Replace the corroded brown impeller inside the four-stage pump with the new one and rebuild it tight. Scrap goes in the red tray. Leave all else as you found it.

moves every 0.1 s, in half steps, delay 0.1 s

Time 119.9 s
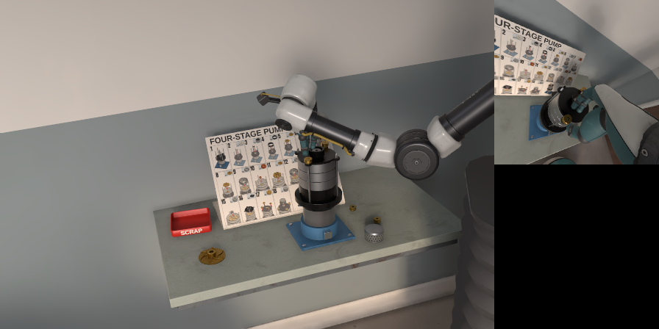C525 R535639573500600500536499593031t515524624i524570625m506570625r490540566l478539560e591622516

hold
hold
R500514498500506502500
R502530498500512502500
R502538498500512500500
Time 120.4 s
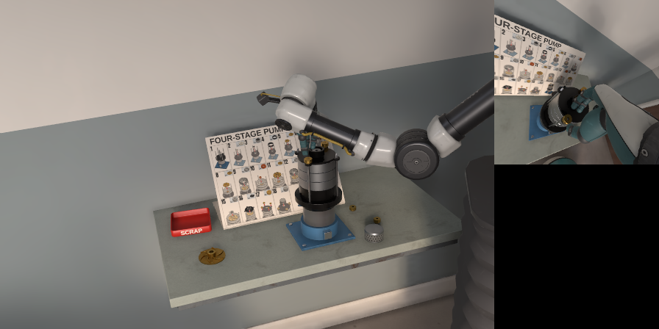C525 R535640573500600500538500592031t515524624i524570625m506570625r490540566l478539560e591623516

R502532498
R501518496500502500500
Rm500501501
hold
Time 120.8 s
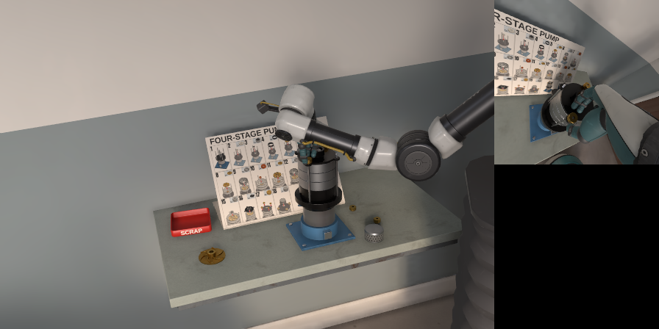C525 R535645573500600501543499591031t515524624i524570625m507570624r490540566l478539560e592623516

hold
R502508498498502500500t500506500i500495500m500496501
Rt500504500i500497501m500498501
R501508496t501513497i499495499m499495499r500500499l501500499
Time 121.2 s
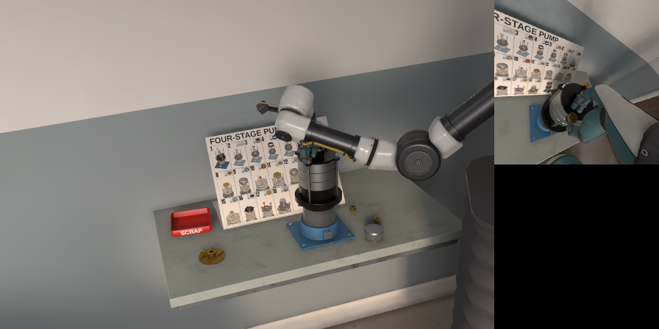C525 R535645574500600502543498590025t515527624i524567625m507568625r490540566l478539560e592623516

R501508494496496501500t503529490i498487496m499486495r500500497l501500497
R501508494496490501500t505543478i497479491m499478490
R502502500498478502500t506542476i498480492m499481491r500500497l501500497
R504500501500446500500t506541476i498479491m499482491r500500497l501501497
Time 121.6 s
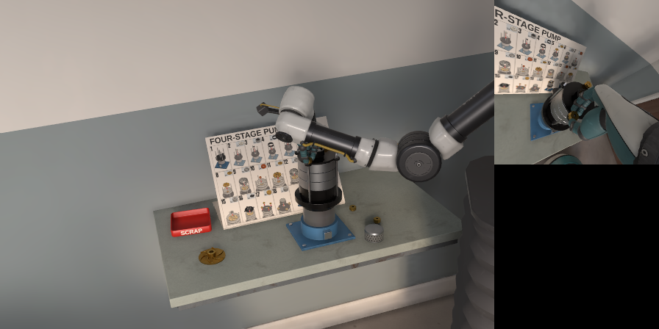C525 R535646573500600500537500593012t515535622i523562624m506562623r490540563l479539557e593624515

R502500502500412500500
R502500502500392500500r500500497l500500498
R502500502500386500500r500500497l500500498
R500500502500384500500
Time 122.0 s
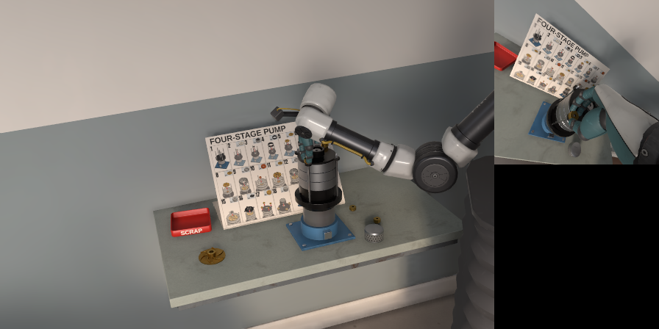C525 R535646573500600500475500597011t516535623i525562624m506561623r491540559l479539554e605633516

R500500502502384500500
R498500502502384502500t505539477m499483492r499501498l500501498
R498500500500386502500
R496500499500384500500
